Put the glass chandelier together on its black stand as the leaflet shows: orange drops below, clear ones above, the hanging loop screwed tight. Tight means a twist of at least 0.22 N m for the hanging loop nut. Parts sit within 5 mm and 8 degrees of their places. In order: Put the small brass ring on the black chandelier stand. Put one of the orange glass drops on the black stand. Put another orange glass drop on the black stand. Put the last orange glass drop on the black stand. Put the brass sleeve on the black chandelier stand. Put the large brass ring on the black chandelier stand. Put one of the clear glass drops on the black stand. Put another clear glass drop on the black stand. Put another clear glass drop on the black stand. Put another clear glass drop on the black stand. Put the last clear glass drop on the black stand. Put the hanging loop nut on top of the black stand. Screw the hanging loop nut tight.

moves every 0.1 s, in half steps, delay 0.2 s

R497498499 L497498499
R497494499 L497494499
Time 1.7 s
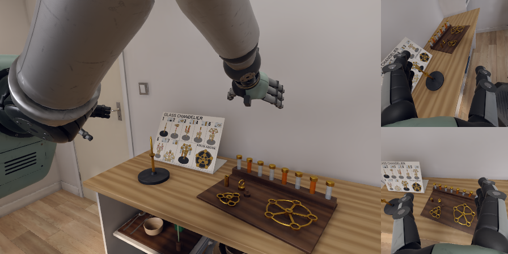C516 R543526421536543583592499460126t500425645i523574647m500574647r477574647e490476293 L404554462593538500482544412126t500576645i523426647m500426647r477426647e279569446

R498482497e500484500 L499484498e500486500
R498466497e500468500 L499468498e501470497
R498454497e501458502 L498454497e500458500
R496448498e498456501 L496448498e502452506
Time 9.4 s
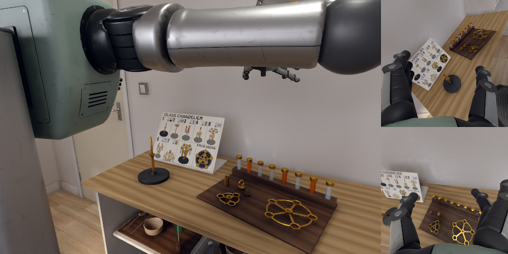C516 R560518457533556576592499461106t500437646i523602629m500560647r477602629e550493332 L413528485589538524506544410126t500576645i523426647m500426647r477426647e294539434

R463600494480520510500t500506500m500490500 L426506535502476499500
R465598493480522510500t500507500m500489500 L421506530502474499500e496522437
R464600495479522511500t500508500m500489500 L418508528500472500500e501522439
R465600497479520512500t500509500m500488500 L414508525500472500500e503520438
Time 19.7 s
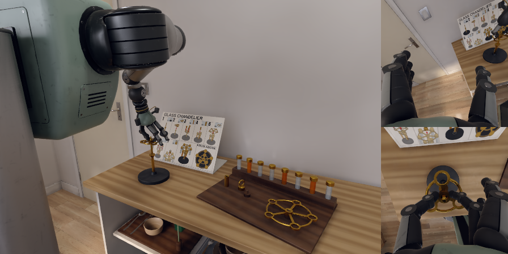C516 R445590513517597518584496446018t500480644i523578644m500516646r477578644e479485455 L342534500549538579565544438126t500576645i523426647m500426647r477426647e299551385

R502542495
R502526495t500509497m500487495
R500512496t500503499m500495499
Rt500499500m500501500
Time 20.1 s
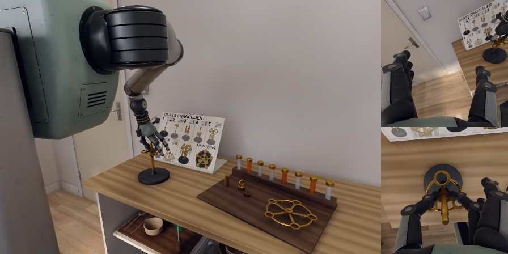C516 R445601513517597518585495447018t500480645i523578644m500516646r477578644e477492455 L342534500549538579565544438126t500576645i523426647m500426647r477426647e299551385

R502502495
Rt500499500
Rt500499500m500501500
Rt500497500i500502499m500503500r500502499
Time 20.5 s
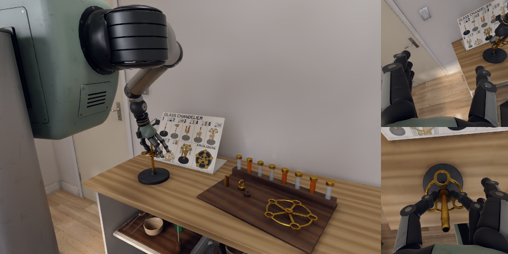C516 R445602512517597518585495447022t500478645i523578644m500517646r477578644e477492455 L342534500549538579565544438126t500576645i523426647m500426647r477426647e299551385

Rt500495500m500505500
Rm500504500
Rt500496500
Rm500502500
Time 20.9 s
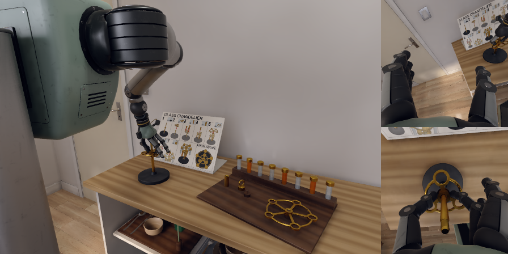C516 R445602512517597518585495447029t500475645i523580644m500521646r477580644e477492455 L342534500549538579565544438126t500576645i523426647m500426647r477426647e299551385

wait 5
Rt500499500
hold
Rt500500499
hold
R501494497
R501474497t500499501i500523485m500502500r500523485
R501448497i500523486m500499500r500523486
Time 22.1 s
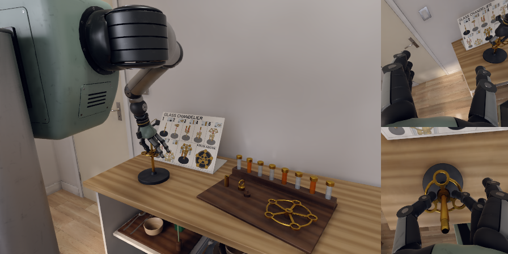C516 R445602512517597518585495447032t500474644i523580644m500523646r477580644e477492455 L342534500549538579565544438126t500576645i523426647m500426647r477426647e299551385

R503426496t500503500i500515490m500493498r500515490
R504414496t500507499i500497502m500488497r500497502
R507410496t500499500i500502498m500502500r500502498
R517416498t500499501m500507502
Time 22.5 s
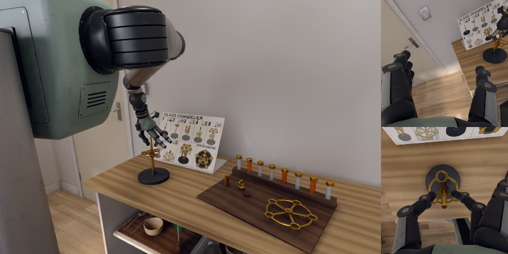C516 R445588512517597518585496447025t500475644i523597634m500517645r477597634e480482455 L342534500549538579565544438126t500576645i523426647m500426647r477426647e299551385

R552444492498496501500t500498501i500510491m500508502r500510491
R589478487498492501500t500499501i500506494m500505501r500506494
R609500486499490503500t500496500i500504496m500505500r500504496
R611506485499490503500e582490472
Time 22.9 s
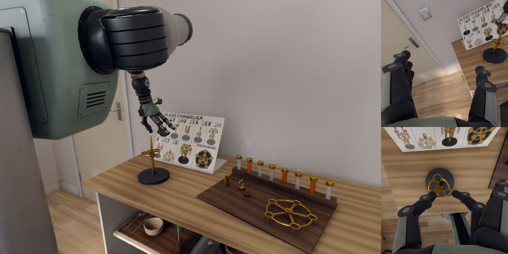C516 R456575511516597518586495449032t500474645i523600632m500523646r477600632e492473452 L341534500549538579565544438126t500576645i523426647m500426647r477426647e299551385

R606508485498492501500m500503500e572490471
R602508485500492500500
R604510484500492500500
R606512485498490501500
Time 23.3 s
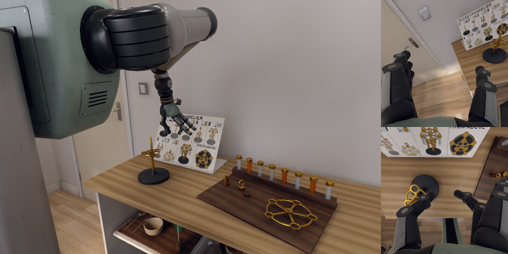C516 R479577508514597519589496455039t500471645i523600632m500527646r477600632e509471445 L342534500549538579565544438126t500576645i523426647m500426647r477426647e299551385

R609514486498490501500
R607516487501492502500e564522459
R605516486501492502500e560526459
R606518485498492501500e554530460
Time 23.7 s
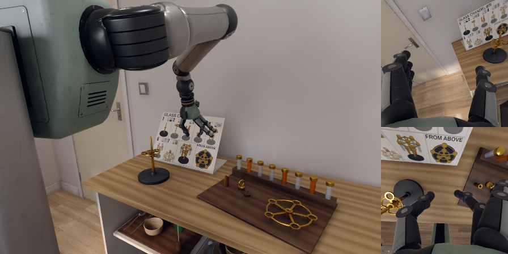C516 R502581506511598519592497462040t500470645i523600632m500527646r477600632e524473436 L342534500549538579565544438126t500576645i523426647m500426647r477426647e299551385

R605518486498490501500e547528461
R604520484500490500500e540526464
R602520485500492500500e533524468
R603520487499492503500e530528470
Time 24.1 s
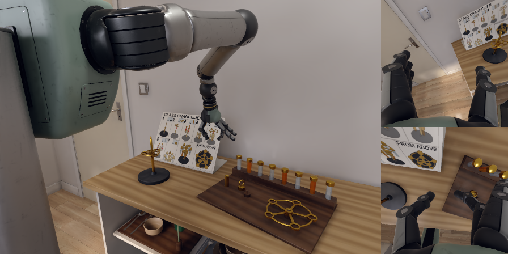C516 R525585503509598519595497469040t500470645i523600632m500527646r477600632e535479427 L342534500549538579565544438126t500576645i523426647m500426647r477426647e299551385

R603522487499492503500e525532474
R602526485500492500500e516526483
R600532486500490500500
R592534488500490500500
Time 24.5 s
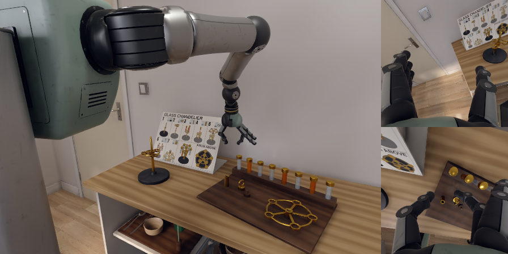C516 R547590500507598518597498475040t500470645i523600632m500527646r477600632e540484421 L342534500549538579565544438126t500576645i523426647m500426647r477426647e299551385

R564532490500494500500
R535524494
R513512496499498498500
hold
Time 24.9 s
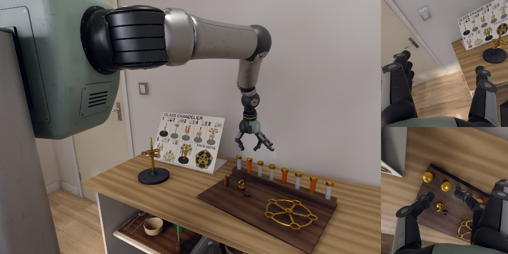C516 R562598499506598518598498479040t500470645i523600632m500528646r477600632e540490422 L342534500549538579565544438126t500576645i523426647m500426647r477426647e299551385

R497498499502500499500 L498498496
R499498498
hold
R499502498
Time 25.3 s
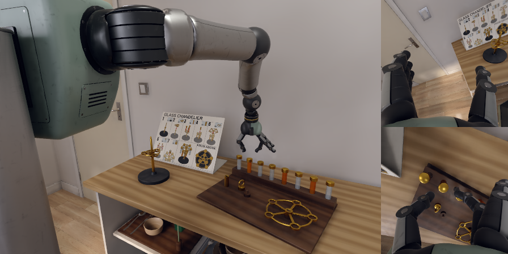C516 R563598499506598518598498480040t500470645i523600632m500528646r477600632e540490422 L342534500549538579565544438126t500576645i523426647m500426647r477426647e299551385

R498520501
R496540502t500502500i500503497m500499500r500503497
R498546501t500505500m500495500
R499538498
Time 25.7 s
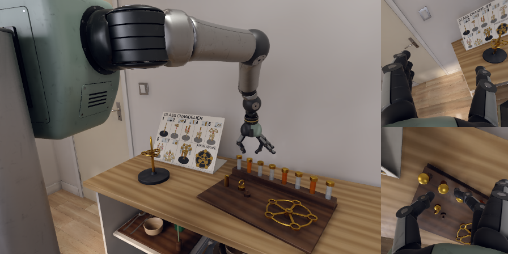C516 R562603499506598518598498480040t500470645i523599632m500527646r477599632e539494423 L342534500549538579565544438126t500576645i523426647m500426647r477426647e299551385

R499526498t500505500m500495500
R499516498t500505500m500495500
R499506498t500505500m500495500
Rt500505500m500495500
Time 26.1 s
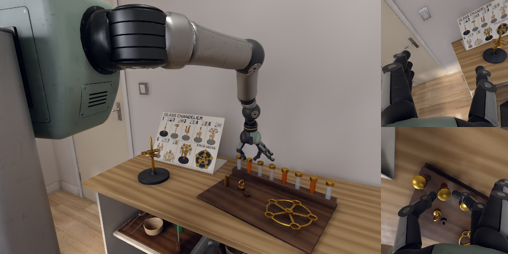C516 R562609499506598518598498480028t500476645i523599633m500522646r477599633e537498425 L342534500549538579565544438126t500576645i523426647m500426647r477426647e299551385

Rt500501500m500499500
Rt500503499i500503497m500494498r500503497
Rt500507498i500499500m500488496r500499500
Rt500509496i500496503m500485494r500496503
R500496496t500509497i500495504r500495504
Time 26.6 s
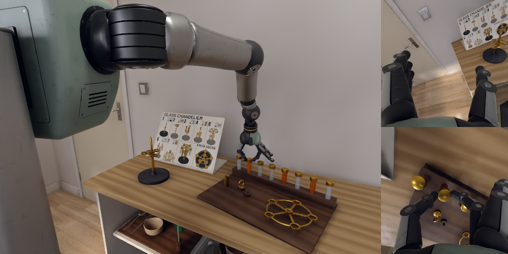C516 R562610499506598519598498480023t500478645i523596635m500519646r477596635e537499425 L342534500549538579565544438126t500576645i523426647m500426647r477426647e299551385

R500480496t500510497i500496503m500486495r500496503
R499460498
R498438501500502500500i500498501r500498501
R495426498
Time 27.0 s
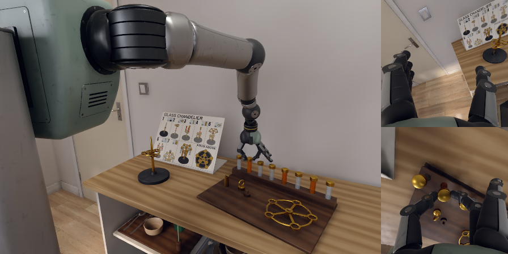C516 R562606499506598519598498480022t500479645i523590639m500518646r477590639e538496424 L342534500549538579565544438126t500576645i523426647m500426647r477426647e299551385

R482412500500506500500
R467404501500508500500
R446406504498508501500
R431414505497510499500
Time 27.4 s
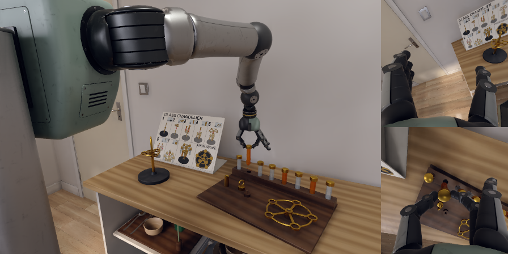C516 R559588500507598519597498476022t500479645i523585643m500519646r477585643e541484420 L342534500549538579565544438126t500576645i523426647m500426647r477426647e299551385

R421424508499510498500
R415432509500510500500
R408438508498510501500
R405444507498510501500
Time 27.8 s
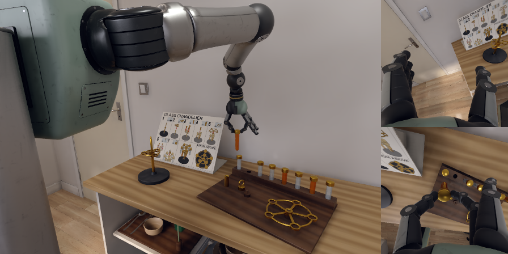C516 R542571501509598518595497469022t500479645i523585643m500519646r477585643e540474419 L342534500549538579565544438126t500576645i523426647m500426647r477426647e299551385

R402452506500508500500
R402456509500508500500
R397460509500510500500
R397464509498510501500
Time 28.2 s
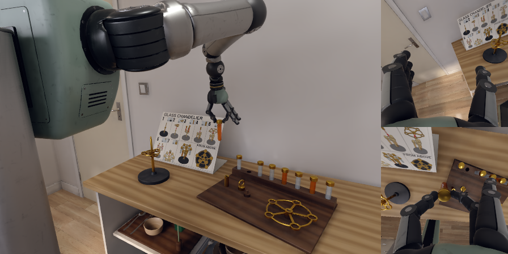C516 R521561503510598517593497462022t500479645i523585643m500519646r477585643e535469424 L342534500549538579565544438126t500576645i523426647m500426647r477426647e299551385

R397468509498508501500e448474539
R394470508501508502500e437462540
R394474508500510500500e435468539
R395478505500510500500e431478541
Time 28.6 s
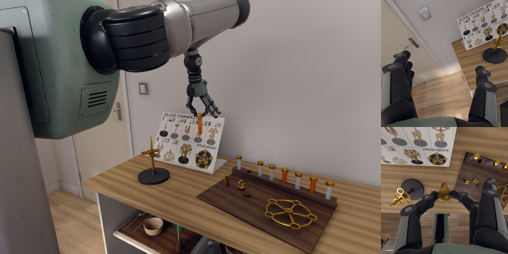C516 R498554506511598516590497456022t500479645i523585643m500519646r477585643e524462432 L342534500549538579565544438126t500576645i523426647m500426647r477426647e299551385

R396482507500510500500e425474537
R394484508501508502500e419480538
R394490508500508500500e419492536
R394496508500510500500e412496535
